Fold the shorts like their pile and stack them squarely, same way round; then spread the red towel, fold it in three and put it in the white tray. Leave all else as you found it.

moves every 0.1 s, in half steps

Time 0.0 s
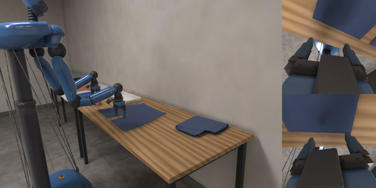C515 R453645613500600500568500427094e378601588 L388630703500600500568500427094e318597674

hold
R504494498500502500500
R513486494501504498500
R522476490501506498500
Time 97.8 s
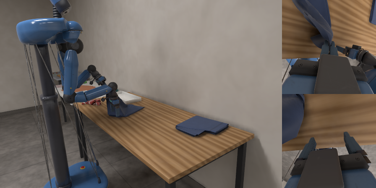C515 R440644633498599515551514415088e367594596 L424604675555584497549465420007e326596697

hold
hold
hold
hold
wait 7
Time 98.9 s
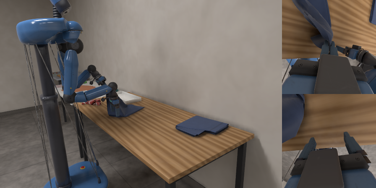C515 R440644633498599515551514415088e367594596 L424604675555584497549465420007e326596697

L497502505
R496500502 L491504511500500500500
R494498506498500499500 L487508515499500502500
R493498508 L482512520498502503500
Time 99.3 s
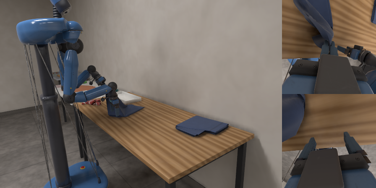C515 R440643634499599514552513415088e367594595 L422606678553584496549466420007e324596698

R491500508498500499500 L478516526500502504500
R490500510 L476518530500502504500
R486500513498500499500 L472522532499502506500
R484500516 L469526533499502509500
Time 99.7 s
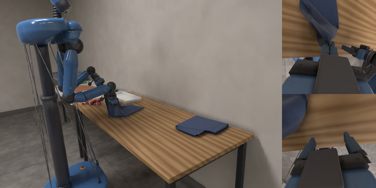C515 R437644636499599513552511415088e366594593 L416611685549587495549468419007e317595698

R483498518498500499500 L468528535499502509500
R483498518 L468528535499502506500
R482500520499500497500 L469530533499502506500
R481500521 L470532531499502509500
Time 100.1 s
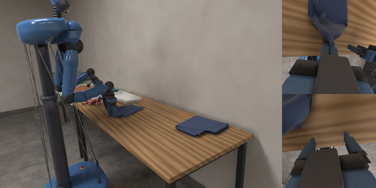C515 R433644640501599512552510415088e366594590 L409618692544590493549470418007e309594696

R478500522498500499500 L470534531499500509500
R480500523 L470534531498500508500
R480500523498500499500 L470536529498502508500
R478500522498500499500 L471536530499502509500
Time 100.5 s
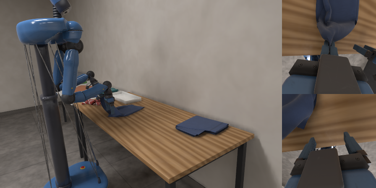C515 R429644645502599511552508415088e367593587 L403625698539592491550471418007e304592692

R477498524498500499500 L471536530499502509500
R478498526498500499500 L471536530498502508500
R478500526 L471536530498502508500
R478500526 L471536530499502509500
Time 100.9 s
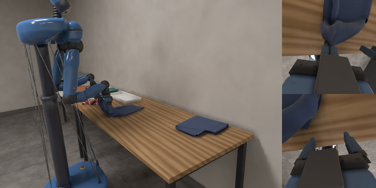C515 R423644651503600509552506415088e370594585 L396634705532594489550474418007e303592686

R478500531500500500500 L471536530500502507500
R476500534498500499500 L473538531500502507500
R475500539 L474538529499500509500
R477498540 L475536527499500509500
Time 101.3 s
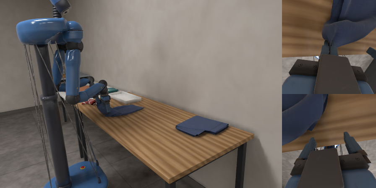C515 R418644659503600508552505415088e375594586 L390643712526596488551476417007e304591682

R478498538 L476534526500502507500
R479500536 L479532525500502507500
R484500532500500500500 L481528521
R485500526 L484522516500500504500
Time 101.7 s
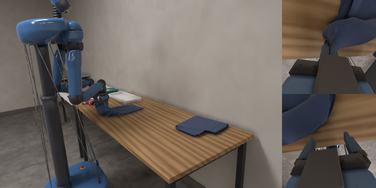C515 R414644667504600508552505414088e380595589 L386650717522597488551478417007e306592679

R488498521 L489516512500500504500
R492500514 L492512509
R496500507
hold
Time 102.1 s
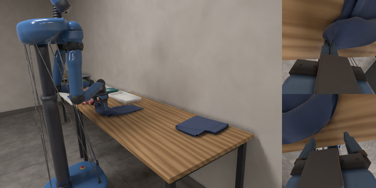C515 R412644670503600508552505415088e381596591 L384652718520597487551478417007e308592679

hold
L498500499
hold
R501500498 L502496501
R505500491 L506488497
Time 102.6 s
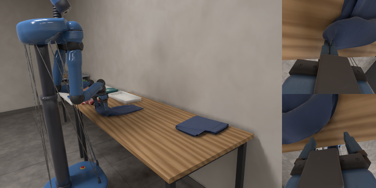C515 R412644669503600508552505415088e381596591 L384652718520597488551479417007e308592679

R509498480 L511478493501500498500
R513498469503500499500 L517468491503500495500
R516500461 L521458487504498493500
R520500454503500499500 L526448483504498493500
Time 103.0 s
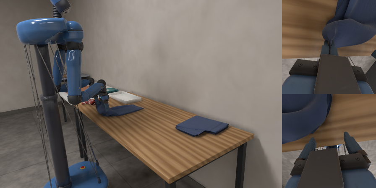C515 R415643664503600509552506415088e378595587 L387646717523597489551479416007e306592680

R521500452504500500500 L529442482505498491500
R520500456504500500500 L533442482505498491500
R517498462504500500500 L534442480505498491500
R513498469504500498500 L534444480505498491500
